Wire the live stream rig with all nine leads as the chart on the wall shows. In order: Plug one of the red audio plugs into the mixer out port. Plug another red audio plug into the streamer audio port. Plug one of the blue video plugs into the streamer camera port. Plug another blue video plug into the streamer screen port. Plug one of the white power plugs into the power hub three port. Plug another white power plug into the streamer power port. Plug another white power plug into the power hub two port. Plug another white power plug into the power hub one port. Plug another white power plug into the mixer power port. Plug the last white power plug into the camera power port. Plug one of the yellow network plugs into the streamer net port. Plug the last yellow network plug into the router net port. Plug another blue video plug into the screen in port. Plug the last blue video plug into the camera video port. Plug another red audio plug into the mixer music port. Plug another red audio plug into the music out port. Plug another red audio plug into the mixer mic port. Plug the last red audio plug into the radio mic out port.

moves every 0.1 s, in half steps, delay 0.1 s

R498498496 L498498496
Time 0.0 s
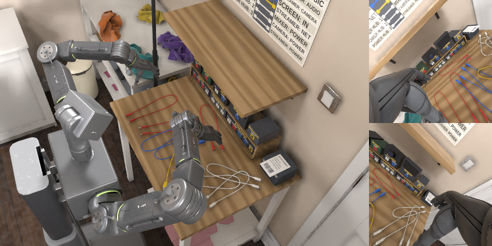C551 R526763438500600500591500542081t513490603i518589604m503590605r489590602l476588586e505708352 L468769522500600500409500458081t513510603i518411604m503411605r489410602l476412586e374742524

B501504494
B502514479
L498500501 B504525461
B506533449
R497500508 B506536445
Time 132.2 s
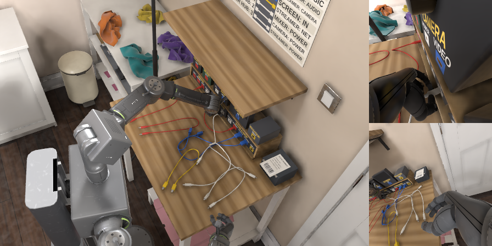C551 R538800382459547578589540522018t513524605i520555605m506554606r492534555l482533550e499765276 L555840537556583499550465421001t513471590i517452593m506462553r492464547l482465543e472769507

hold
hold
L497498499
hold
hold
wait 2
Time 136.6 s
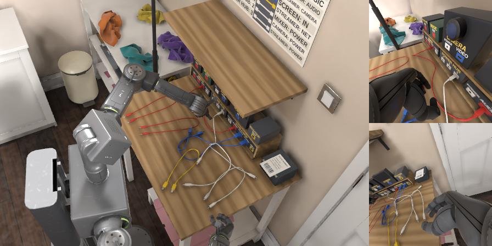C551 R538800382459547578589540522018t513524605i520555605m506554606r492534555l482533550e499765276 L542823515554584494535471411012t514478590i514443591m506463562r492467555l482467550e459760515

L586514377516552502500e594500455
L586514377515552500500
L586512377517552499500
L586512377516552497500
L588512377516552497500e587508434
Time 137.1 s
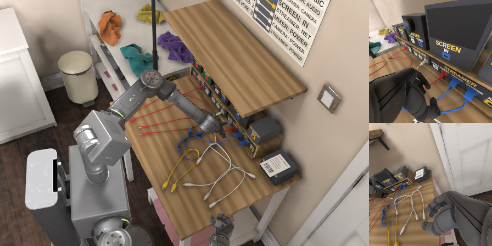C551 R538800382459547578589540522018t513524605i520555605m506554606r492534555l482533550e499766276 L559826491549586486503482402012t514478590i514443591m506463562r492467555l482467550e476761505

L588514377515552495500
L587512379515552495500
L585514380517550493500
L582516384514550492500e568522420
L573524396512544493500e557526425
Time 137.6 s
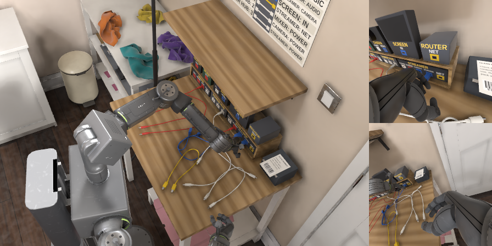C551 R538800382459547578589540522018t513524605i520555605m506554606r492534555l482533550e499765276 L577829467545587479469493405012t514478590i514443591m506463562r492467555l482467550e491764491

L559534415510536493500e547530432
L539548444507524495500e532534447
L521556469
L508552488
L502540499
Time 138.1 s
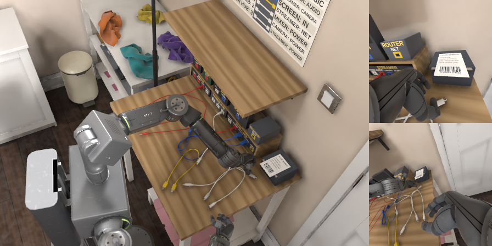C551 R538800382459547578589540522018t513524605i520555605m506554606r492534555l482533550e498765276 L587837454543587475451500413012t514478590i514443591m506463562r492467555l482467550e498770481

L498524501
hold
hold
hold
hold
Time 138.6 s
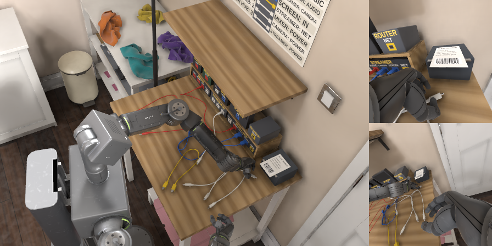C551 R538800382459547578589540522018t513524605i520555605m506554606r492534555l482533550e498765276 L587842453543587475450500413012t514478590i514443591m506463562r492467555l482467550e498772480

hold
L499498503
L498498505
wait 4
L498506501503500501500
L498516501504500505500
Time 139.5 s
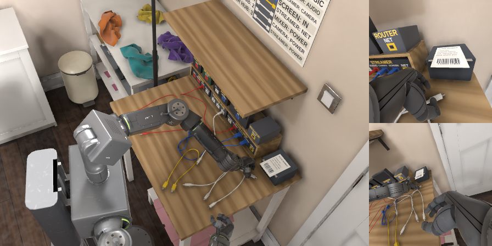C551 R538800382459547578589540522018t513524605i520555605m506554606r492534555l482533550e498765276 L587842454543587475450500413012t514478590i514443591m506463562r492467555l482467550e498772481

L496526502
L496532502504498505500
L496530502
L498524501
L498514501500500500500
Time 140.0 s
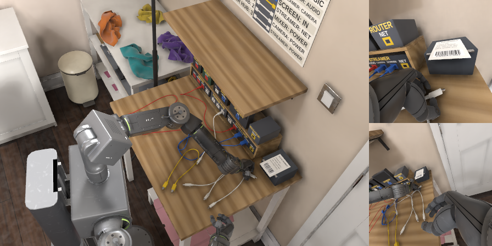C551 R538800382459547578589540522018t513524605i520555605m506554606r492534555l482533550e498765276 L587847454541589478451501413012t514478590i514443591m506463562r492467555l482467550e499775478

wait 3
L498500501
Lt500498500i500502500
L498498501t500495500i500505500
hold
Li501505500
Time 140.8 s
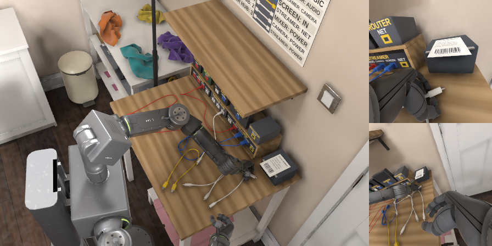C551 R538800382459547578589540522018t513524605i520555605m506554606r492534555l482533550e499765276 L587848454541589478451500413008t515475590i515446591m506463562r492467555l482467550e499776478

Li501505500
Lt500499500i501505500
Lt500498500i500505500
Lt500500499i500502499
Lt501495497i501505496m500500498r500499498l500500498
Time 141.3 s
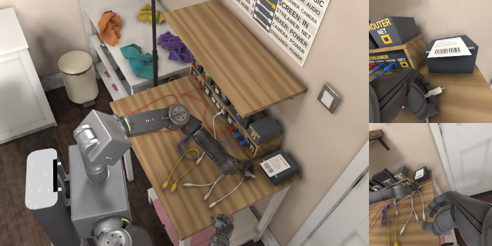C551 R538800382459547578589540522018t513524605i520555605m506554606r492534555l482533550e498765276 L587848454541589478451500413003t515473591i515452592m506463562r492467555l482467550e499776478

Lt501491495i502508494m500500497r500500497
Ll501500498
Lt501490496i502509496m500500497r500500498l501500498
Lr500500498
Li500510495m500500497r500500498l500500498
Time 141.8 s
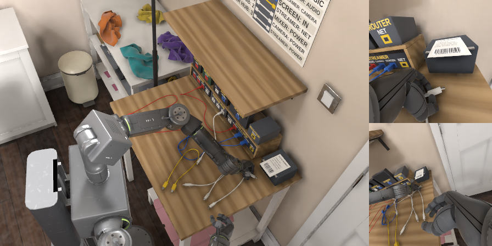C551 R538800382459547578589540522018t513524605i520555605m506554606r492534555l482533550e498765276 L587848454541589478451500413002t515472589i519453591m506463558r492466552l483467547e499776478

Lt502489496r500500498l500500498
Li497509495m500500497r500500498
hold
Lt502489495m500500498r499499498l500499498
L496496502
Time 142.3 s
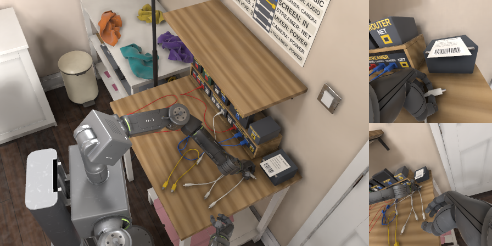C551 R538800382459547578589540522018t513524605i520555605m506554606r492534555l482533550e498765276 L587848454541589478451500413001t514472590i517453591m506463555r492467549l482467545e499776478

L496490502i501511494m500499498
L498478501e503482501
L498464501
L497442503r500499499l500499499
L494424507498496501500
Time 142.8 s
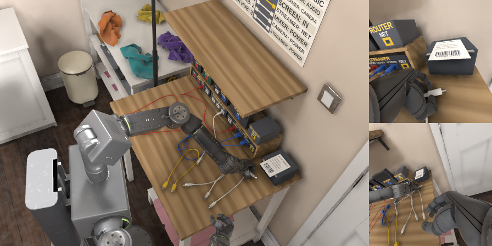C551 R538800382459547578589540522018t513524605i520555605m506554606r492534555l482533550e498765276 L587844454541588478451501413001t513472590i518454592m506462552r491466548l482466543e499772479

L487420516497490503500
L480430528493484505500
L471452543489474509500e486466528
L463474555485466511500
L458488564483460512500
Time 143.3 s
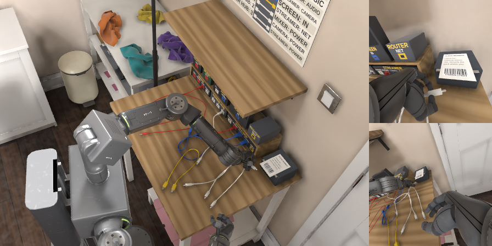C551 R538800382459547578589540522018t513524605i520555605m506554606r492534555l482533550e498765276 L584832459540589478460496409001t513472590i518454592m506462552r492465547l482465543e496765485

L456496569483458512500
L452498571481456511500
L452500571481456511500t504489495r500499500
L452500571480456509500e475500533
L452500571480456509500e474494531
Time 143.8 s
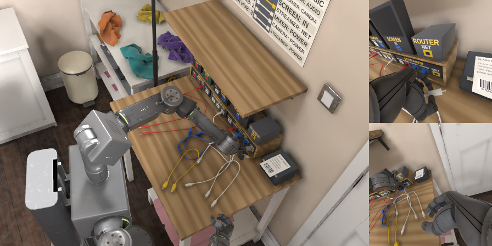C551 R538800382459547578589540522018t513524605i520555605m506554606r492534555l482533550e498765276 L575831472540589478488482402001t513472590i518454592m506462552r492464547l482465543e490764493

L452500571481456506500
L452502571481456506500
L454502570480456504500
L454502570479456502500
L453500568479456502500
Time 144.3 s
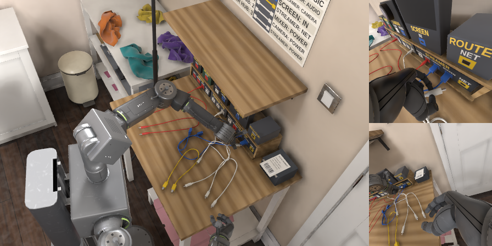C551 R538800382459547578589540522018t513524605i520555605m506554606r492534555l482533550e499764276 L567831486543588479517469407002t514472590i518454592m506462552r492464547l482465543e483764500

L453500568478456501500
L455500567480456500500
L457500567480456498500
L456500565481458497500
L456500565481458495500e462502527
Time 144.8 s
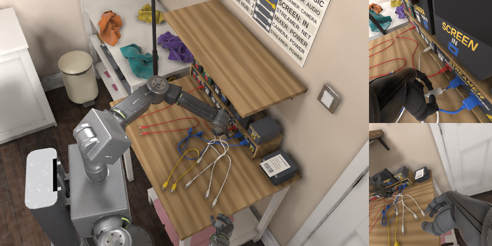C551 R538800382459547578589540522018t513524605i520555605m506554606r492534555l482533550e499764276 L558832499550585481543456421002t514472590i518454592m506462552r492464547l482465543e475765506

L456500565481458495500e461496526
L460502563482460495500e462500523
L471506558485464496500
L484514553488470497500
L504524544492478497500
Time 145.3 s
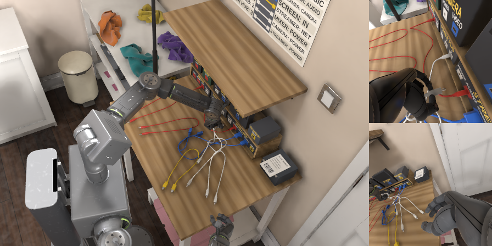C551 R538800382459547578589540522018t513524605i520555605m506554606r492534555l482533550e499765276 L551832511557581485560446441002t514472590i518454592m506462552r492464547l482465543e468766510

L520534537495486498500
L532540530
L537540525
L530534520
L523524514
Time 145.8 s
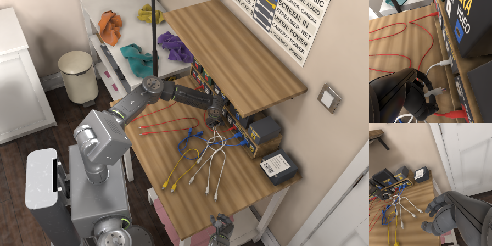C551 R538800382459547578589540522018t513524605i520555605m506554606r492534555l482533550e499765276 L556839518559580487564444448002t514472590i518454592m506462552r492464547l482465543e474770506

hold
hold
hold
hold
hold
hold
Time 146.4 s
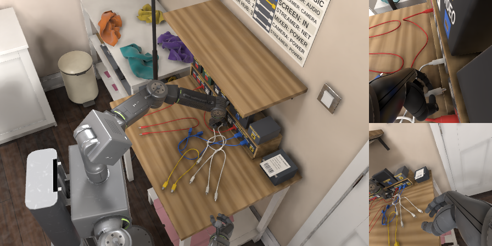C551 R538800382459547578589540522018t513524605i520555605m506554606r492534555l482533550e498765276 L559842520559580487564444448002t514472590i518454592m506462552r492464547l482465543e477772504

hold
L499500498
hold
hold
Lt504489495i500511493
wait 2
Li502510494
